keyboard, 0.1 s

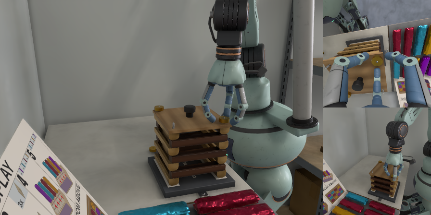R 162 247 691, 1 100 1, -40 1 -91, 44, tips 0 -30 146, 25 15 146, -26 15 147. Base. Camera 444, 0 31 95, 100 0 0

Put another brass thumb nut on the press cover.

> r12
